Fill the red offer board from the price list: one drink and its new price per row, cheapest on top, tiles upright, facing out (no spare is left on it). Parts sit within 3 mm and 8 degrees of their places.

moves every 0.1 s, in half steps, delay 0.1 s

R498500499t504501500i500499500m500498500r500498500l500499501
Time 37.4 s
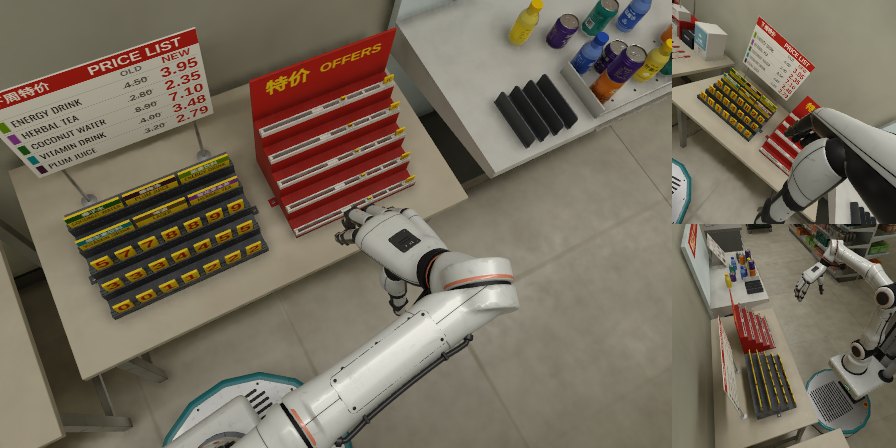C569 R538726313499600499442500581136t521485675i530648677m506649678r482650673l460647646e479673228

Rt498506500i501502499m500485501r500488502l499490505
Rt495521503i501486504m499485501r498485503l496488506
Rt493533504m499485501r494485502l496487506
Rt496531503i500485504m500486500r495485501l497487505
Rt500531500i500494501m500486499r497485501l497487504
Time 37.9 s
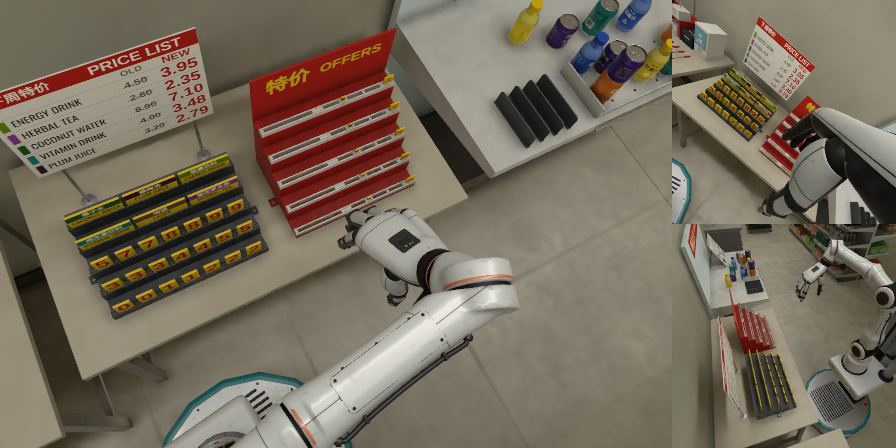C569 R538726312499600499442500581101t517511679i531636681m505632679r478632675l456633653e479673228

Rt503530498m500487499r500486500l498487504
Rt504528497i500497500m500489500r501486499l498487503
Rt505527496i500494501m500490501r502486499l499486502
Rt505525494i500494500m501490500r502486498l500486502
Rt504518495i500495500m501490499r502486498l501487501
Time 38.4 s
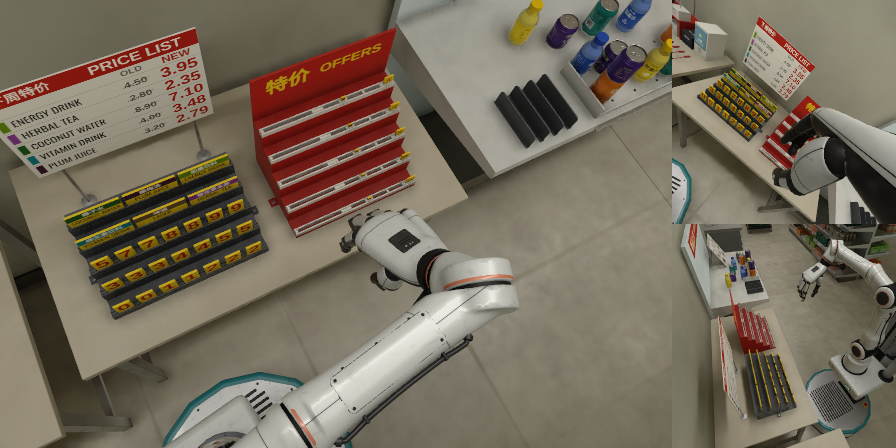C569 R538726312499600499442500581042t521556676i531627682m505611679r478609675l453610658e479673228

Ri500497500m500491499r502486497l503488500
Ri500494500r502487496l504488500
Rm500497500r502487496l505489499
Rr502487495l505489498
Ri500496499r501488495l505489498
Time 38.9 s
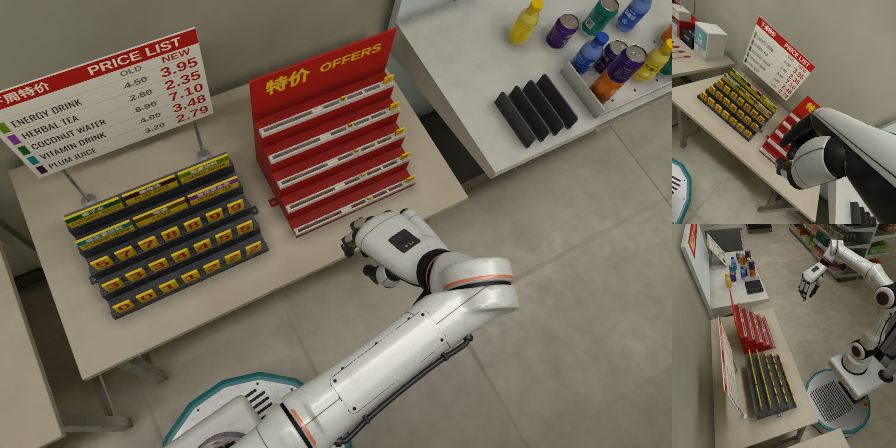C569 R538726312499600499442500581019t524570672i531619682m506601678r481586669l458590659e479673228

R497498501r501488494l505489497
Ri500496499r501488494l505489497
R498498499i499495499r502489493l504489496
Ri499494499r502489493l504489496
Ri500495499r502489492l504490495
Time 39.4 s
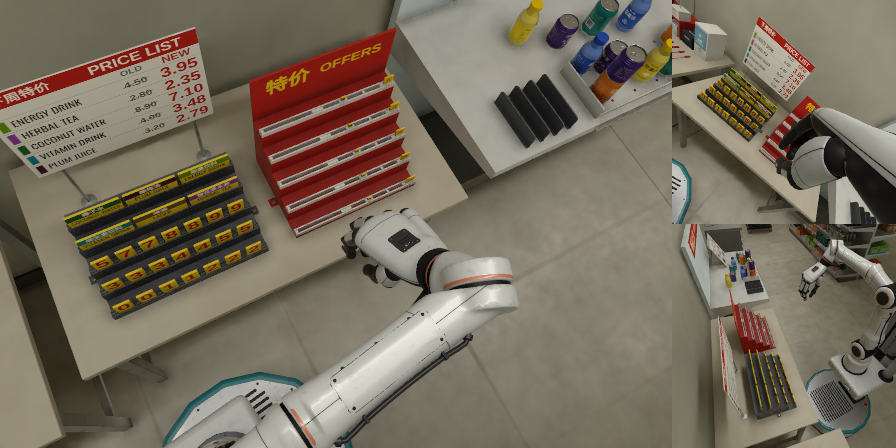C569 R537726313499600499442500581015t524570671i530612680m506601678r484567659l466572653e479673228

Ri500495499r501490492l504490495
Ri500496499r501490492l504490494 B498495500
Ri500496499r500491491l504490494 B495487500
Ri500498499r501491491l505491494 B492478500
Rr501492491l505493494 B489469500
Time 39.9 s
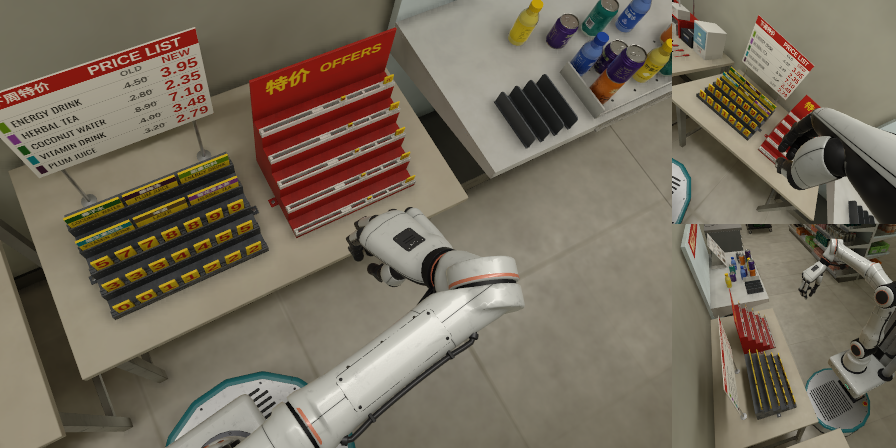C569 R541726313500600499442500581011t524570671i530605678m506601678r486551646l470555645e481672228

Rr502492491 B486461501
Rr502493490l504498496 B484455501
Rr501493490l504498497 B482449500
Rr501493490l503499497 B480444500
Rr500496491l503499497 B478440501
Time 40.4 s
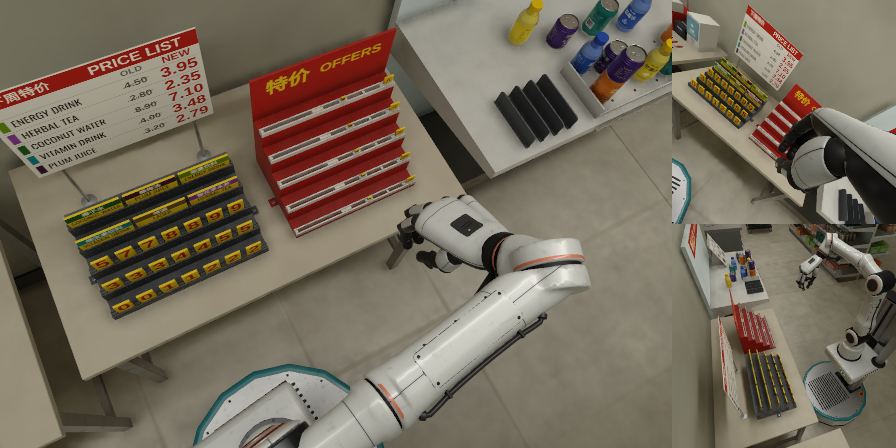C569 R565726320500600499441500581011t524570671i530604678m506601678r488540632l472548638e503672235

Rl504499497 B477437501
Rr500499495l504499497 B476434501
Rr500499495l504499497 B477435501
Rr500500495l504500497 B477435500
Rr500500495l504500497 B477437500
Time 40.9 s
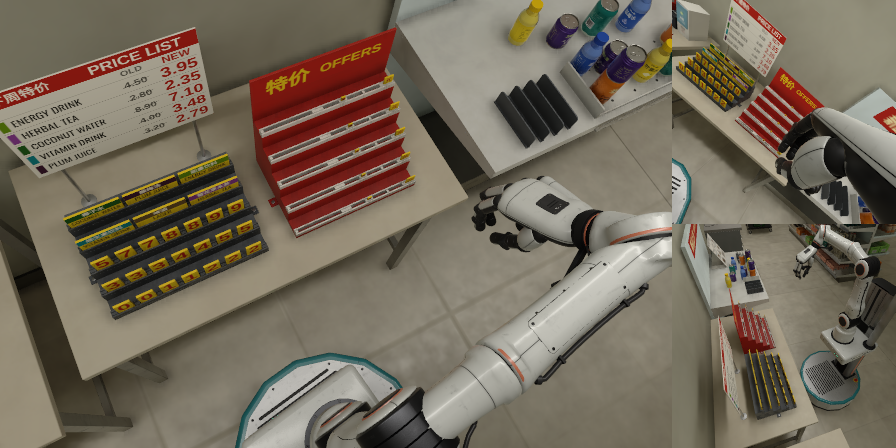C569 R600726331499600499441500581012t524570672i530604678m506601678r488537622l473545633e538673245

Rr500500495l504500497 B479441501
Rr500500495l504500497 B480445501
Rr500500496l504500496 B482450500
Rr500501496l504500496 B484457500
Rr500501496l504500496 B487464501
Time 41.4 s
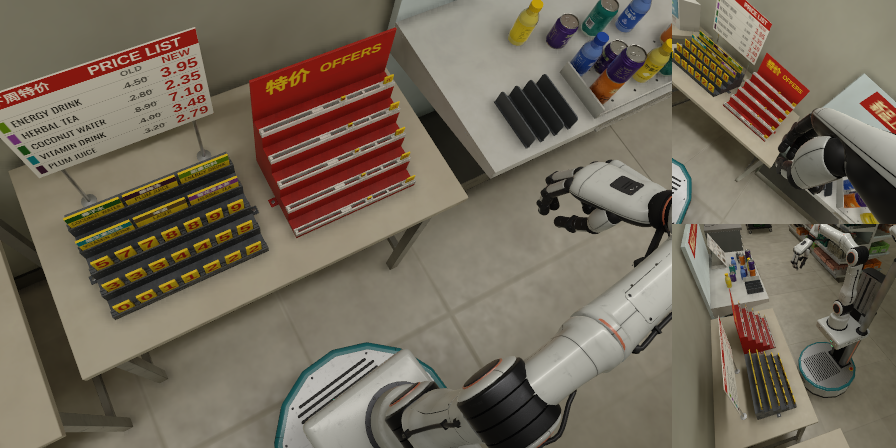C569 R632726340499600499441500581012t524570672i530604678m506601678r488538615l473544628e571673254

Rr499501496l504499496 B490471501
Rr499501496l504499496 B493479500
Rr499501496l504499496 B496488500
Rr500501496l504500496
Rr500502496l503500496
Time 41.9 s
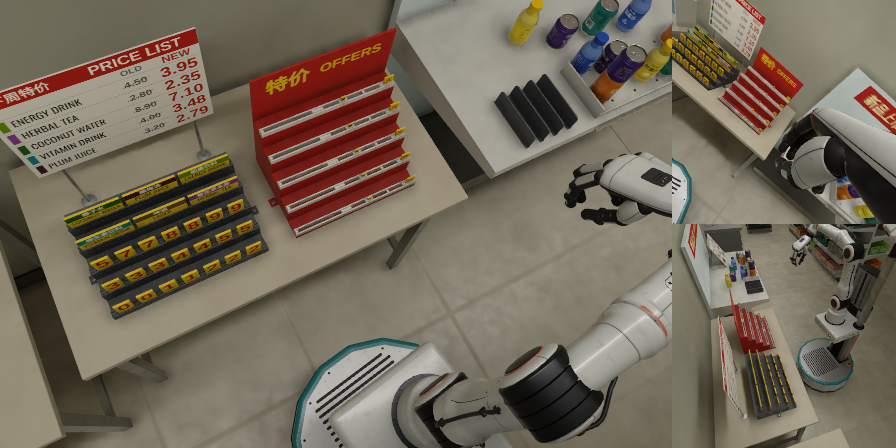C569 R644726343499600499441500581012t524570672i530604678m506601678r488539608l474542622e585673258

Rr500502497l503500496
Rr499502497l503500496
Rr499502497l503500496
Rr499502497l503500496
Rr500502497l503500496
Rr500502497l503500496
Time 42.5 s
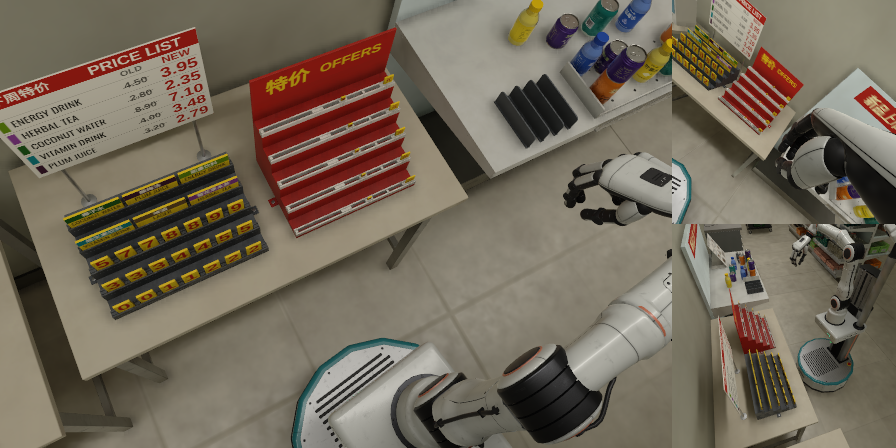C569 R643726343499600499441500581012t524570672i530604678m506601678r487543600l474541615e585673258

Rr500502497l503500496
Rr499502497l503500496
R492498503r499502497l503501496
R474498508l503501496
R455498512l503501496
R436496519502500501500l502500496
R425494524r500500501l502500496
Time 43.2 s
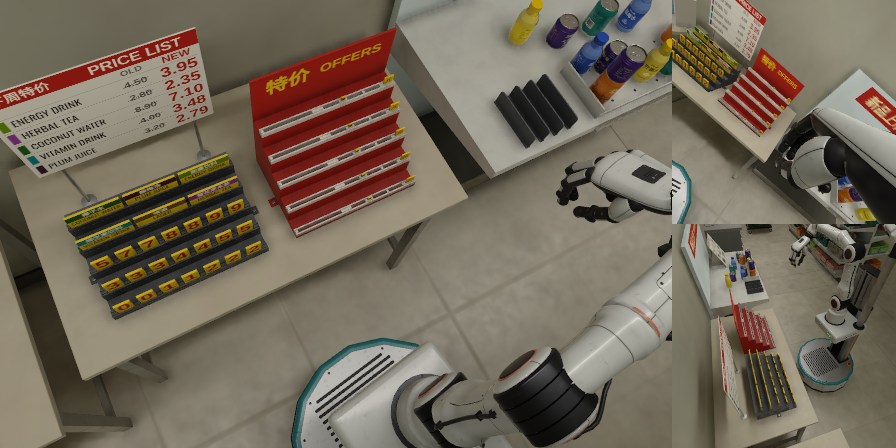C569 R638726345499600499441500581012t524570672i530604678m506601678r487547595l474542608e583672257

R413494525504500502500l502501496
R403494527l502501496
R399494528504500502500l502501496
R393494531505500504500l502501496
R393494529506502505500l502501496
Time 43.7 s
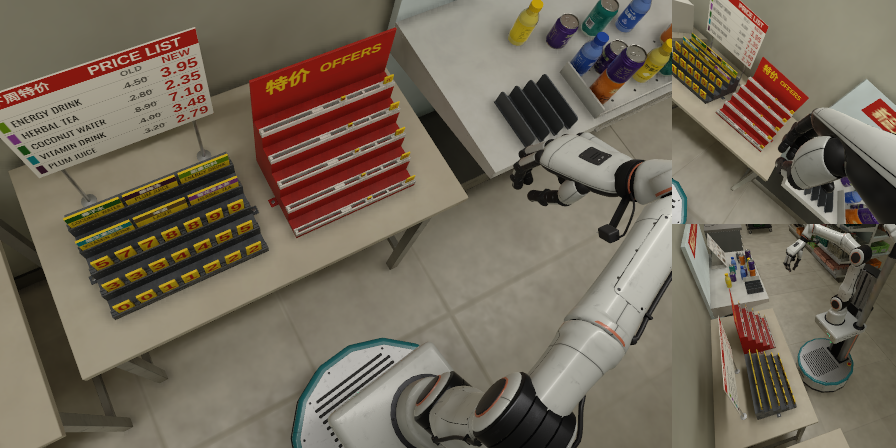C569 R614725352499600500441499581011t524570672i530604678m506600678r487547595l474542603e575673248

R392492529506502505500l502501496
R393492525507500503500l502501496
R393494525509500504500l502501496
R391494524508500506500l502502496
R391494524508502506500
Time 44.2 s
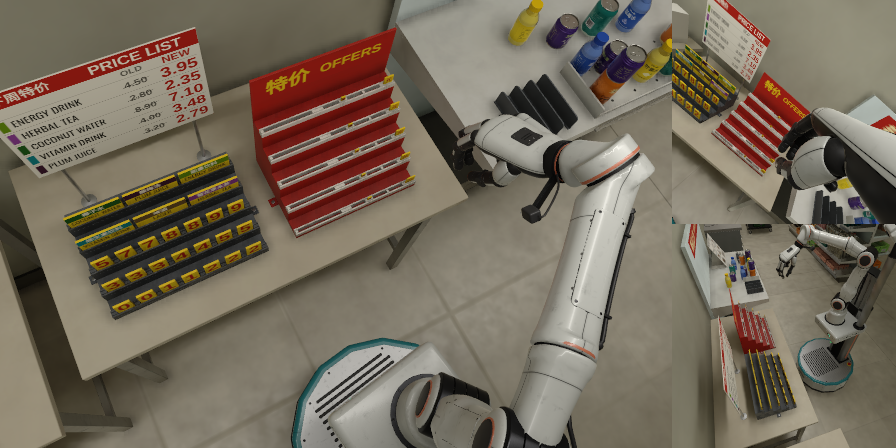C569 R585723360497600504442495581011t524570672i530604678m506600678r487547595l473543598e574674238

R393496521508502506500l502502497
R391496515508500506500l502502496
R389494514510500507500
R390496513509500509500l501502496
R390498508507502508500
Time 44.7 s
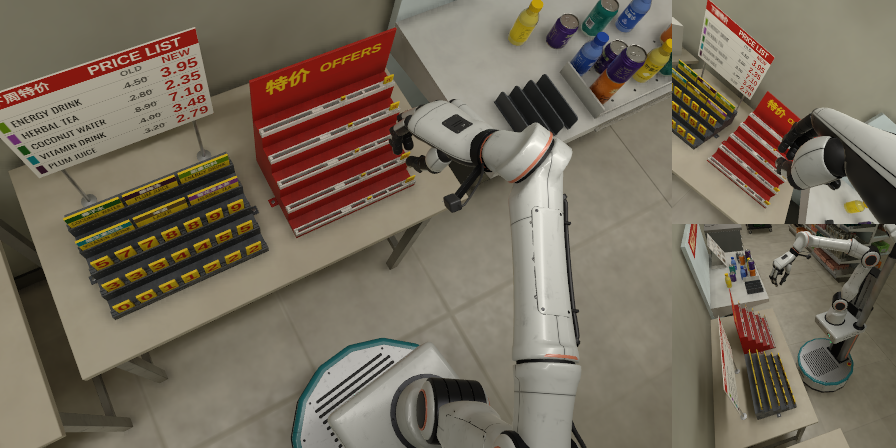C569 R556722366494599509443490581011t524570672i530604678m506600678r487547595l473546593e580675234

R390498504508502506500l501502497
R387498500508500506500l501501498
R390498499507500508500
R388500498509500509500
R389500497507500508500
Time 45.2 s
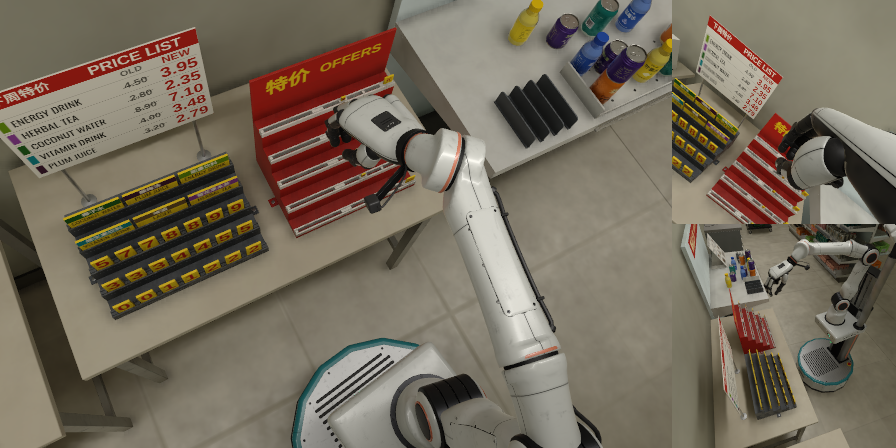C569 R525722367491599514444483581011t524570672i530604678m506600678r487547595l472547589e587675237

R392500494507500508500
R388500494508500506500
R389500492508500506500
R391502493506500507500
R389502492506500507500
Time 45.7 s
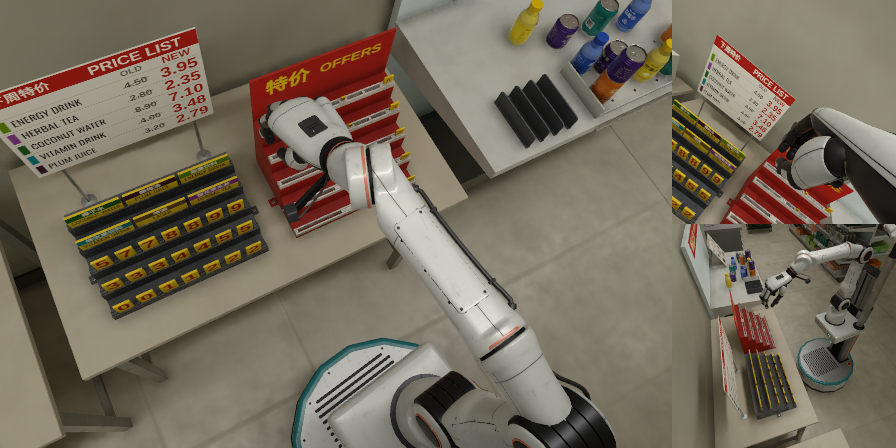C569 R495722366488597520445476580011t524570672i530604678m506600678r487547595l472547589e587673246

R392502491506500507500
R392502491506500505500
R390500490508500506500
R390502490506500507500
R392502491506500507500
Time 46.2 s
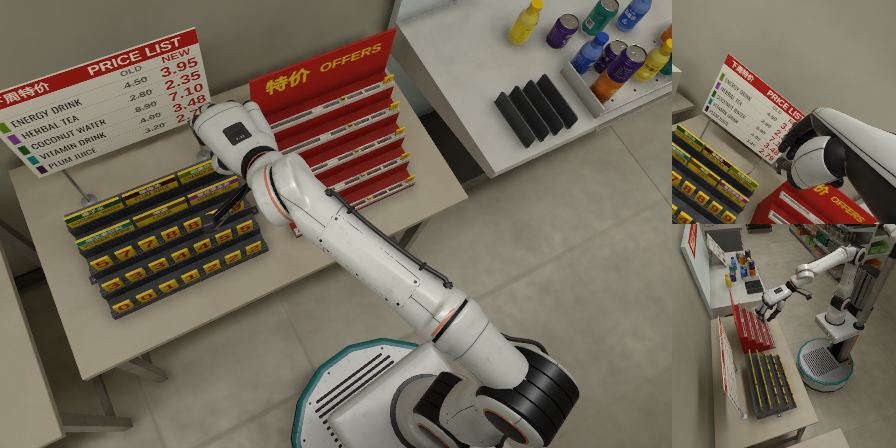C569 R464723364484596525447470579011t524570672i530604678m506600678r487547595l472547589e577673259

R392502491506502505500
R392502491
R392500491505500504500
R392500491506500505500
R392500489
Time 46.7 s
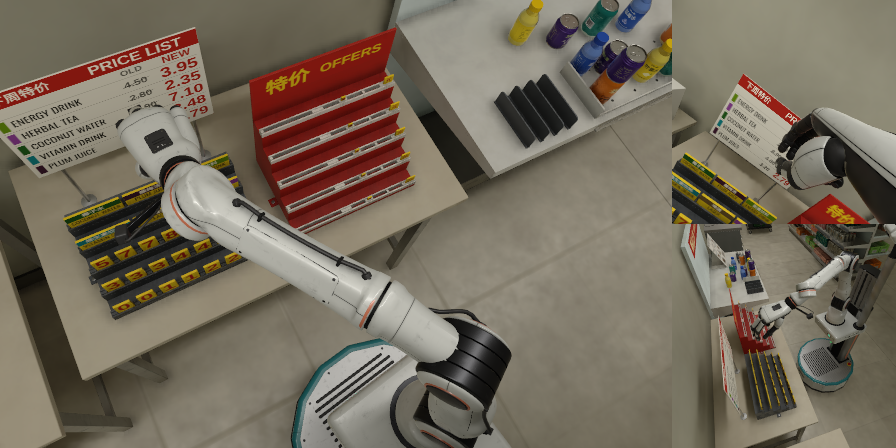C569 R434724361482594529449466579011t524570672i530604678m506600678r487547595l472547589e557677268

R396500491505500504500
R400500493
R405500491505500504500
R417500492
R428498493
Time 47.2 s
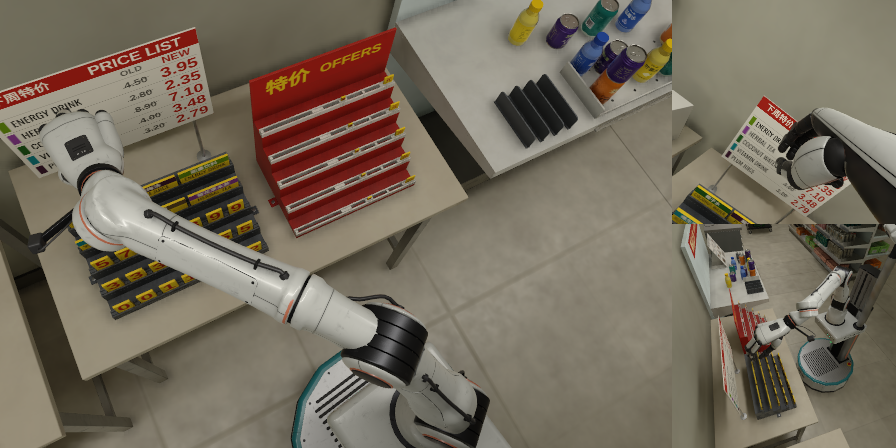C569 R405724359481593532450463578011t524570672i530604678m506600678r487547595l472547589e534688275

R444496498503498504500
R459496498
R483498499
R498498499501500503500
R504496500
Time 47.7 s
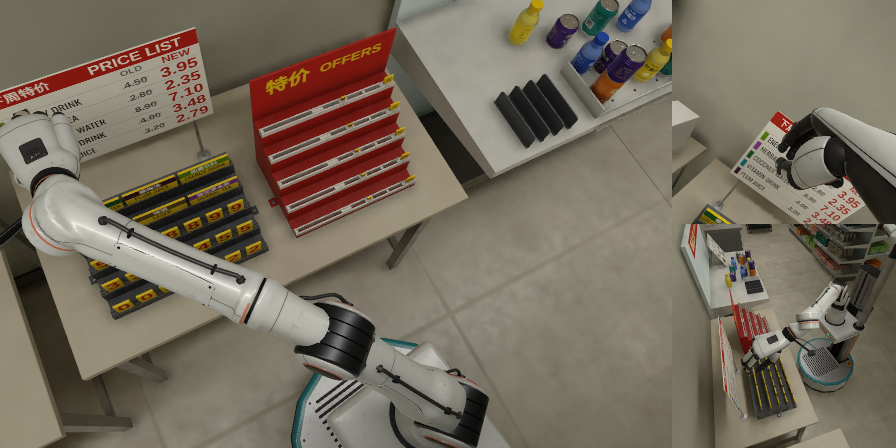C569 R391725357480592533450462577011t524570672i530604678m506600678r487547595l472547589e520700278

hold
hold
hold
R506496501
R509496500
hold
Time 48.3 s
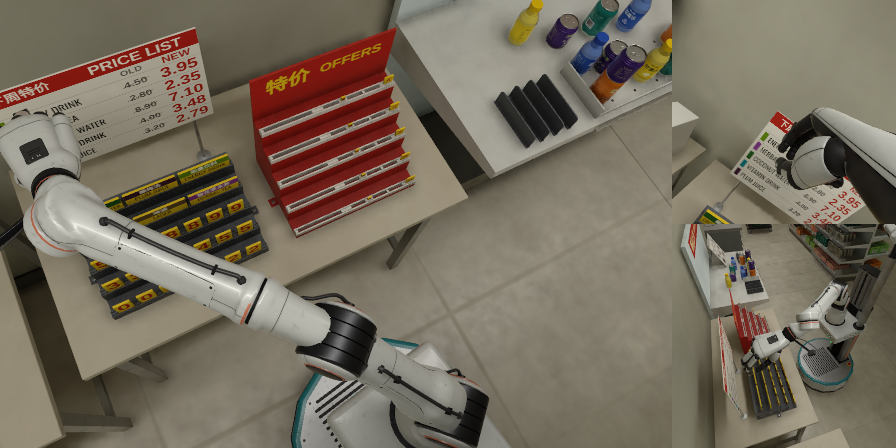C569 R391725357479592533450461577011t524570672i530604678m506600678r487547595l472547589e521700278

R504496500
hold
hold
R504498500
R504506500e500508500
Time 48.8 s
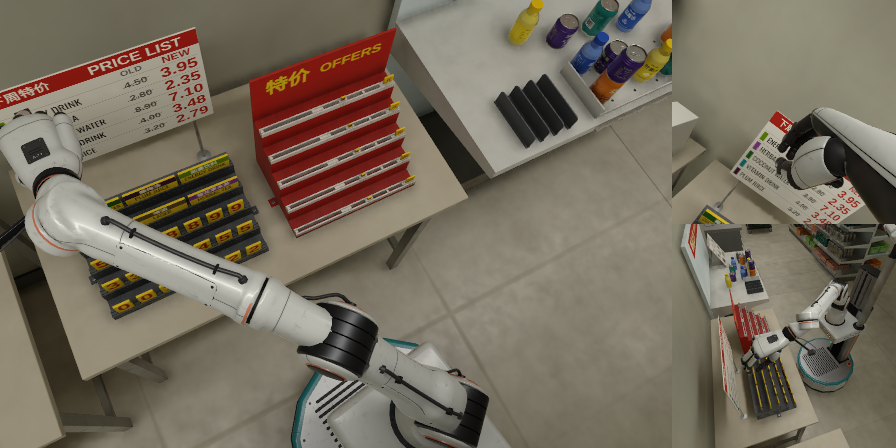C569 R391724358479592533450461577011t524570672i530604678m506600678r487547595l472547589e521699278

R504516500e500520500
R503526499e498532499
R503534499e500536500
R505542498e501536498
R504548500e503538499
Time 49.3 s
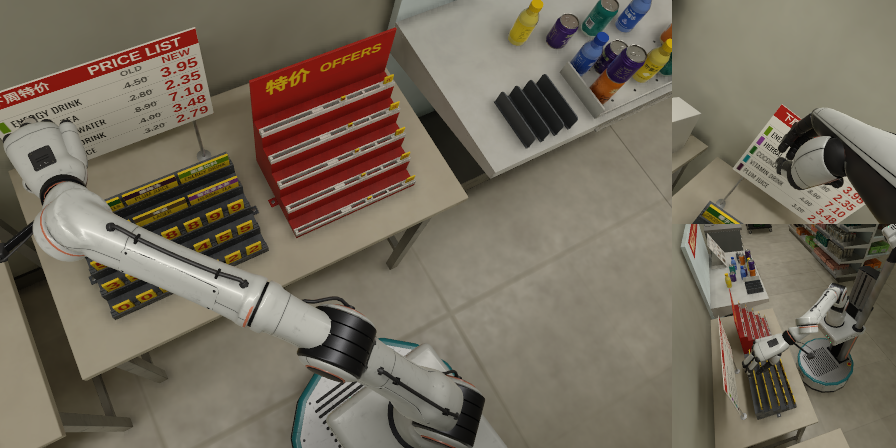C569 R392732358479592533450461577011t524570672i530604678m506600678r487547595l472547589e521705278

R503540499e500540500
R503536499e498540499
R503534499e498540499
R504532500e498540499
R504536500e500540500
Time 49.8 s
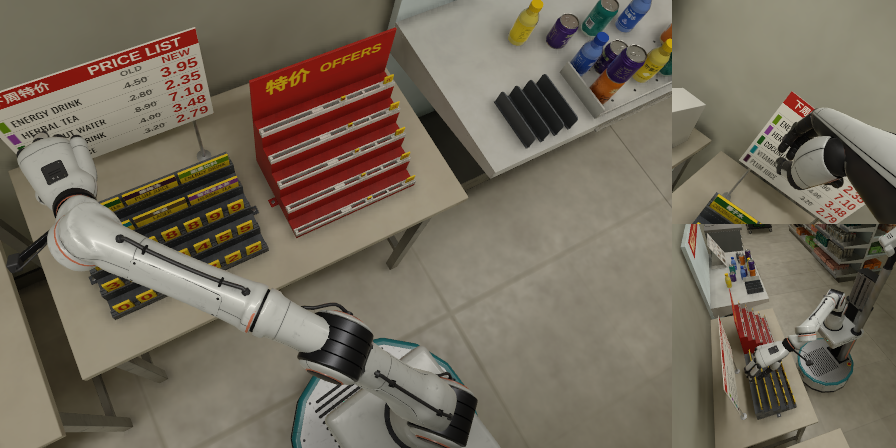C569 R391743358479592533450461577011t524570672i530604678m506600678r487547595l472547589e522715278

R504536500e500540500
R503538499e498542499
R503536499e497544501
R503534499e497542501
R504534500e500542500
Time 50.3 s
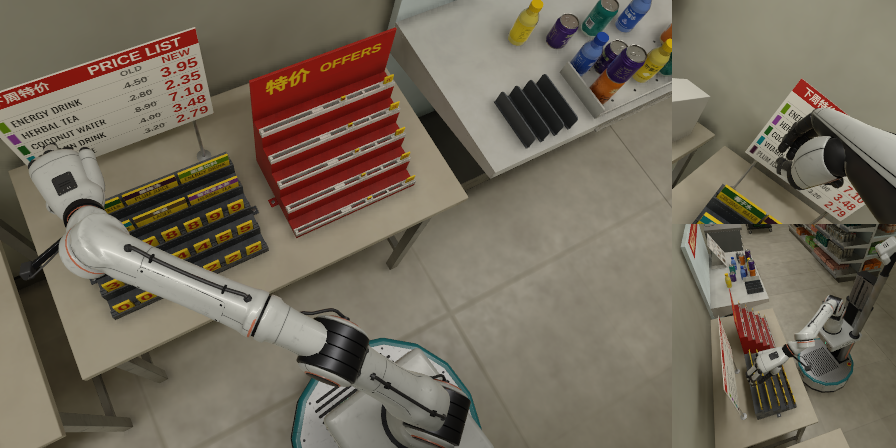C569 R392754358479592533450461577011t524570672i530604678m506600678r487547595l472547589e522726278

R504538500e500542500
R503540499e500544500
R503536499e498542499
R503536499e498542499
R503536499e500540500
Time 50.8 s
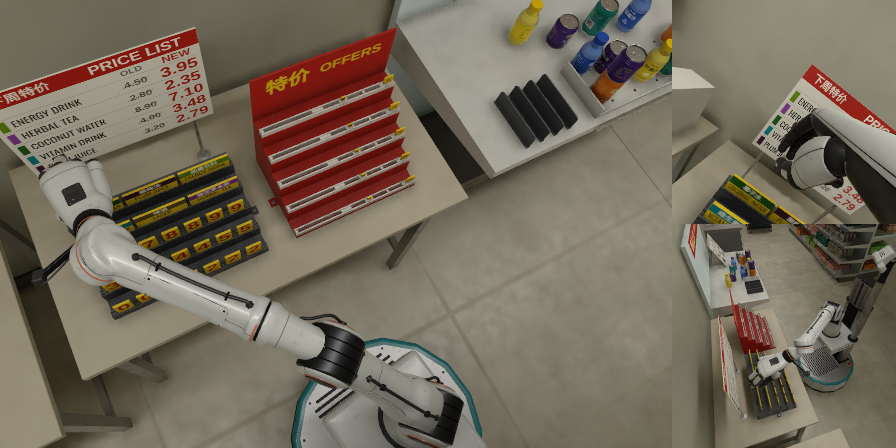C569 R392765357479592533450461577011t524570672i530604678m506600678r487547595l472547589e522737278

R503538499e500540500
R504536500e500540500
R504534500e500540500
R504536500e498542499
R503538499e497542501
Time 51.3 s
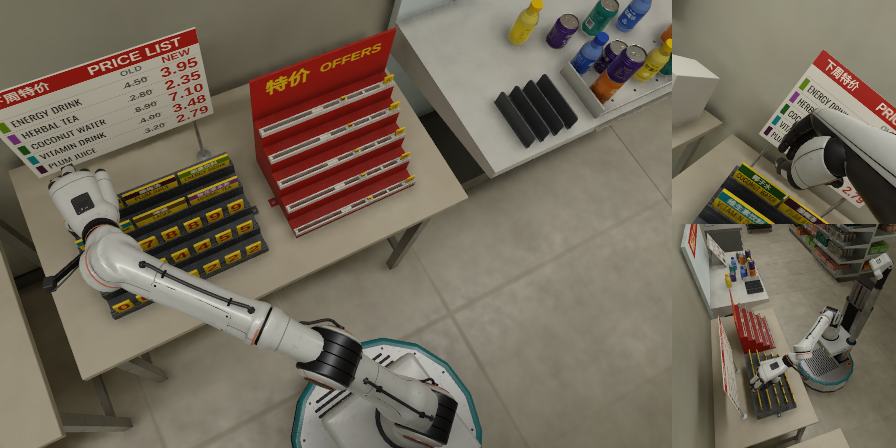C569 R392776357479592533450461577011t524570672i530604678m506600678r487547595l472547589e522747278

R503536499e497542501
R503530499e497544501
R503520499e495542502
R503512499e497528501
hold
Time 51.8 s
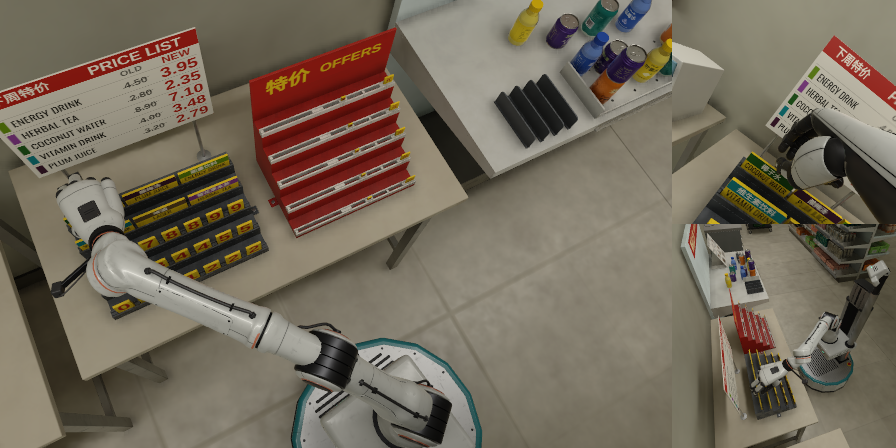C569 R392784357479592533450461577011t524570672i530604678m506600678r487547595l472547589e521758278

hold
hold
hold
R507514508
R510530511
R508548511
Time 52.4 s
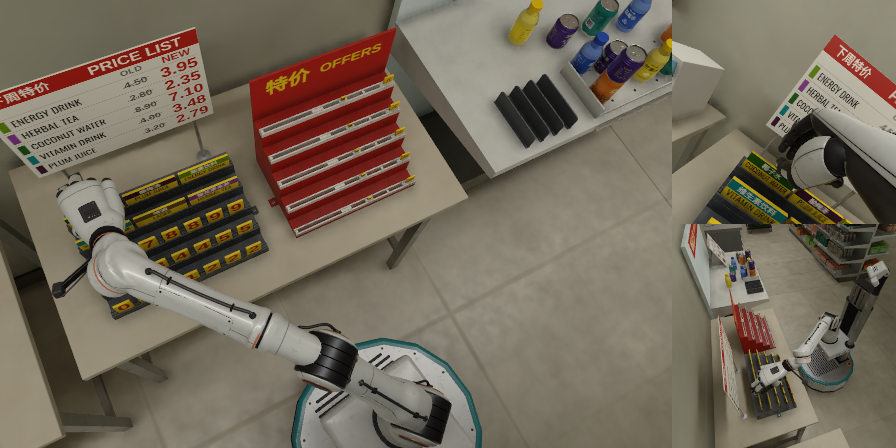C569 R392785358479592533450461577011t524570672i530604678m506600678r487547595l472547589e522759278

R505554503
R503544499
R503524499
R503508499
hold
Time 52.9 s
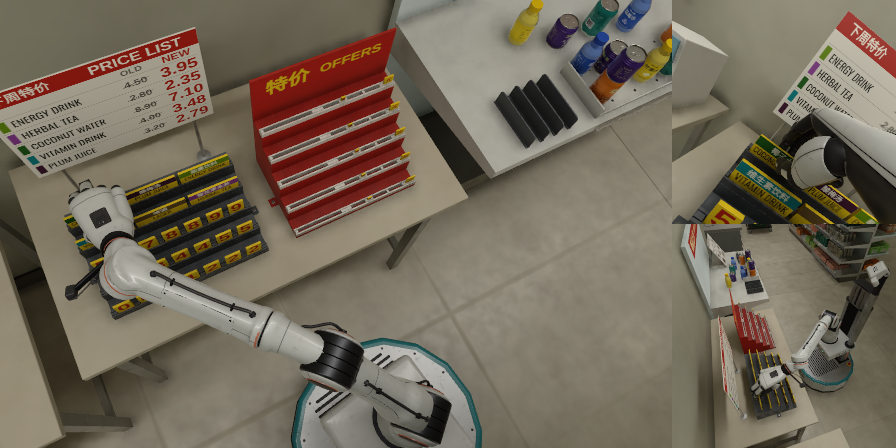C569 R393797359479592533450461577011t524570672i530604678m506600678r487547595l472547589e524757278

hold
Rt501508496i500492500m500492500
Ri501494501m499493501
Rt501506497i501494501m499493501
Rt501505497i501494500m499493501
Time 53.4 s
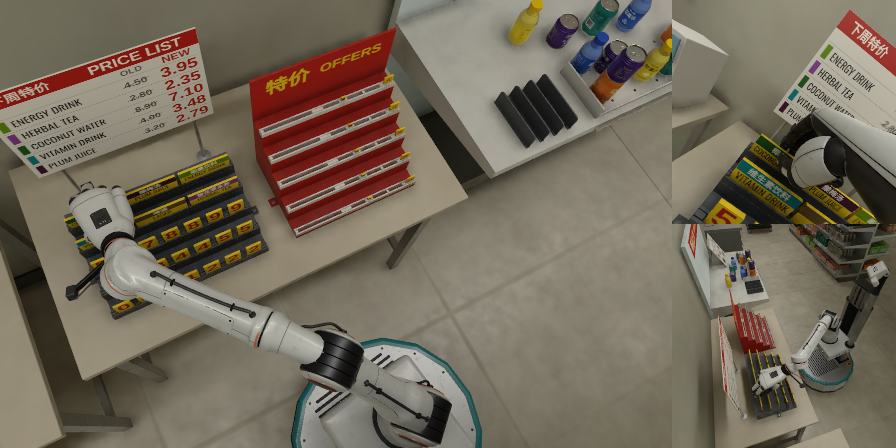C569 R393797359479592533450461577001t525575669i531599679m505596679r487547595l472547589e524757278

Rt502507496i501494500m500493501
Rt502510495i501494500m500493501
Rt502512494i500494500m501492500
Rt502514493i499494500m501491498
Rt502515492i498494500m501491498
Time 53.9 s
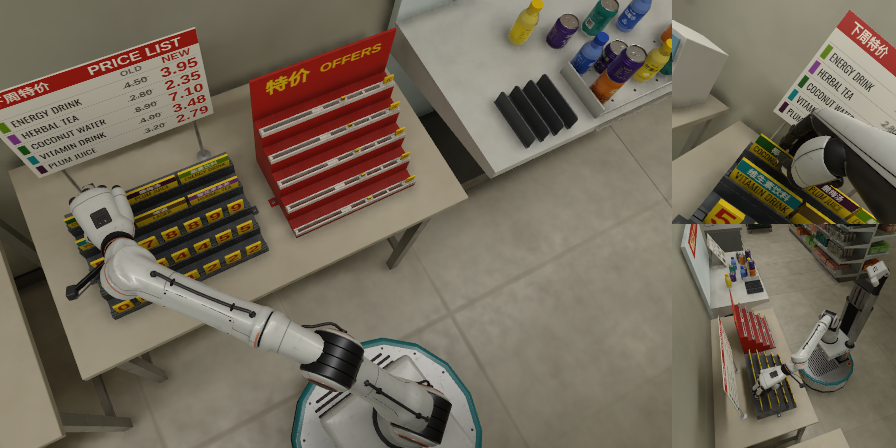C569 R393797359479592533450461577000t526576668i532597680m505593683r487547595l472547589e524757278

hold
hold
hold
R504478497
R504460497
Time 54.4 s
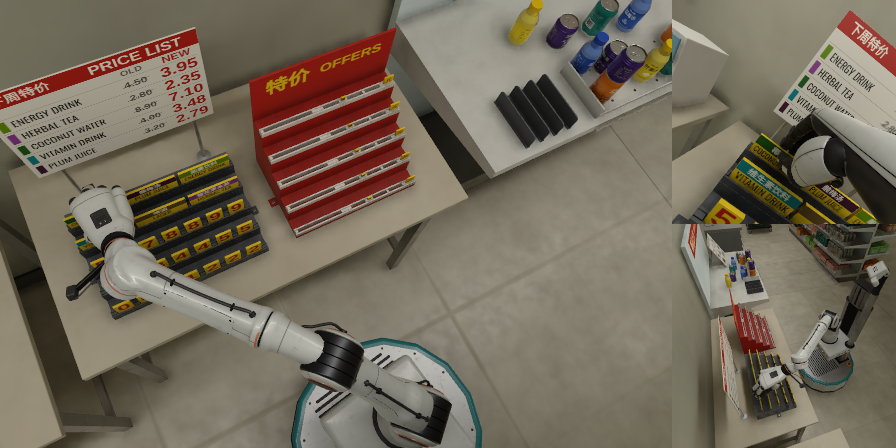C569 R393797359479592533450461577000t526577668i531597681m505594683r487547595l472547589e524757278

R506452492
R513458486
R529464485t499499500
R549470485t498499500
R568474488t497499500
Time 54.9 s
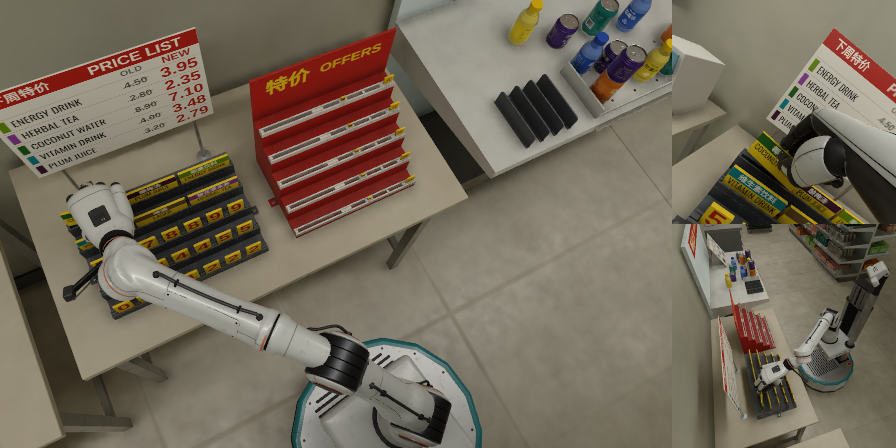C569 R397787356479592533450461577000t527576669i530597681m505590682r487547595l472547589e526754276

R582480490500498500500t496502499
R593490495t496504498
R600494498498498499500t496507498
R606500501496498498500
R613504504496498498500
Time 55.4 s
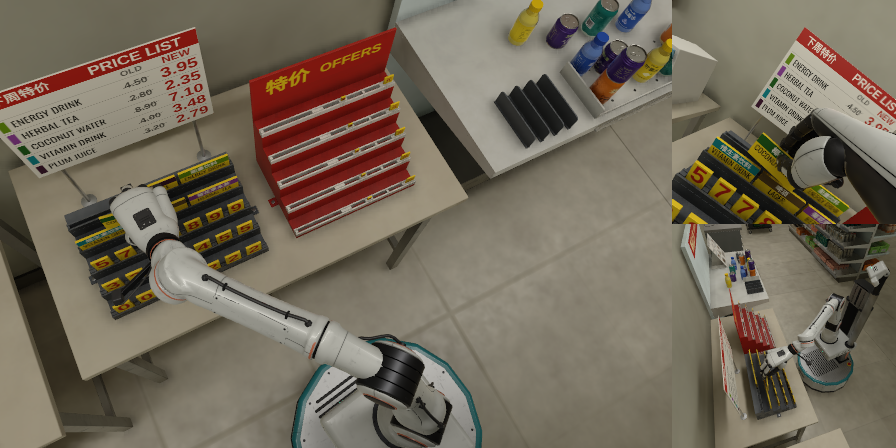C569 R420784355478592533449460576000t525575669i530596681m505589682r487547595l472547589e548740270

R611508508499498497500
R615510510499496497500
R610514510t501503497
R610516514497498496500t501504496
R610520516497498496500t501505495
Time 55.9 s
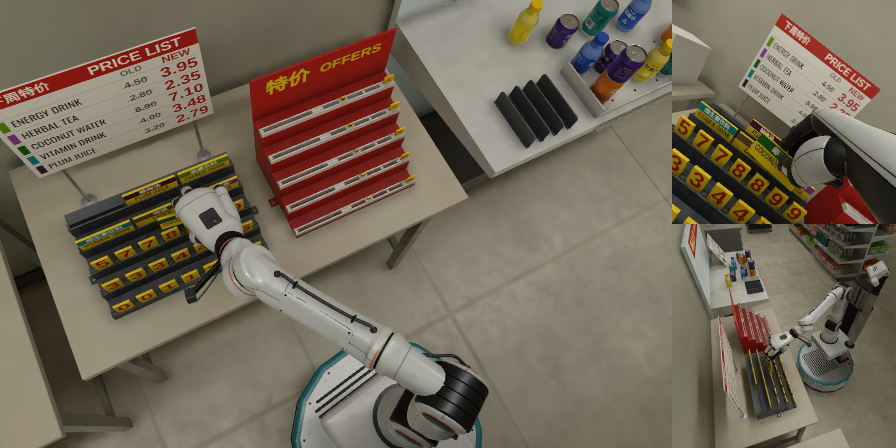C569 R450787357477592532446461575000t526575669i530597681m505590682r487547595l472547589e572733260

R611520517499498497500t500507495
R609522518499498497500t499510495
R606524519499498497500t498512496
R599526520
R586524518499498497500
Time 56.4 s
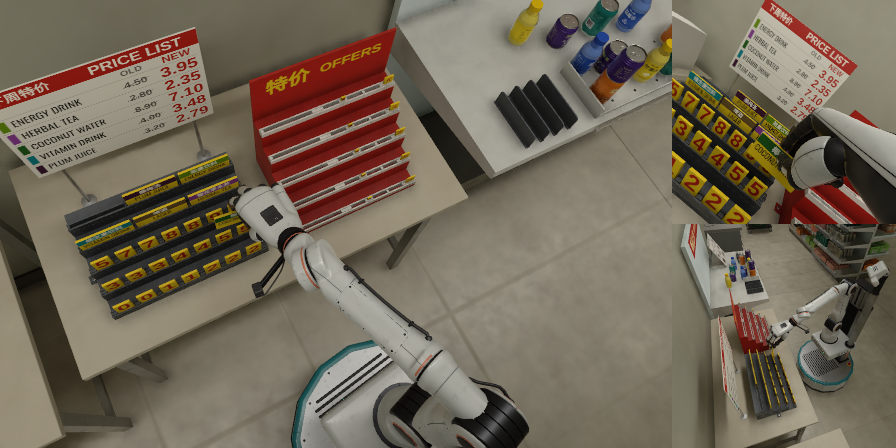C569 R479794362476592531444461573000t526576668i530597681m505589682r487547595l472547589e588733248

R582524519t500502499
R578524517t499502499
R575526515499498497500t499502499
R576532518t498503498
R577534519t497505498
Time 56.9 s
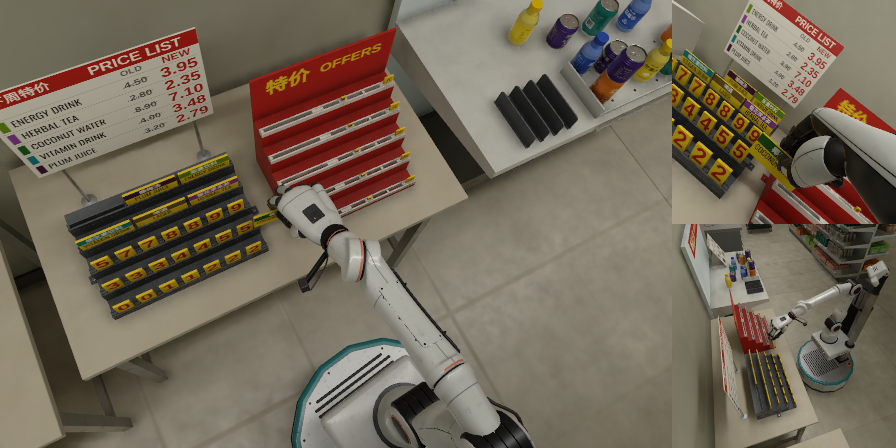C569 R500801366476593530442462572000t526575669i530597681m505589682r487547595l472547589e591734240

R576538518t497506497
R576542518499498497500
R568542516
R555542515
R540540510
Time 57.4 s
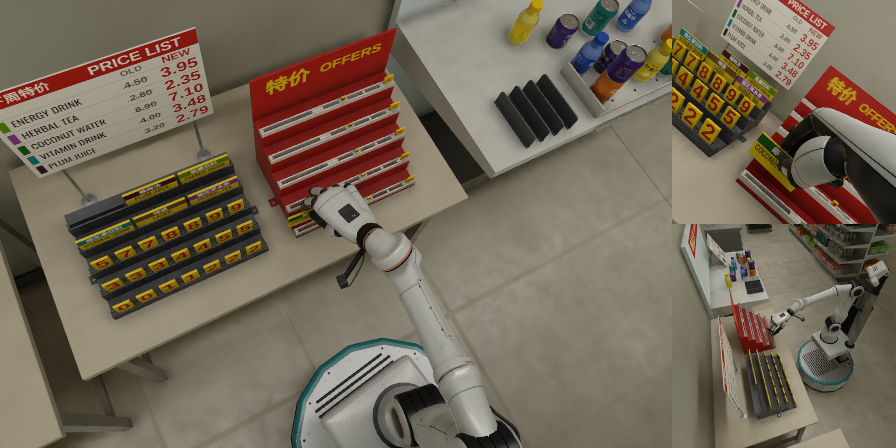C569 R519811370476593529441462572000t526575669i530597681m505589682r487547595l472547589e587735236

R520532505
R504526500
R500518500
R500512500
R500508500
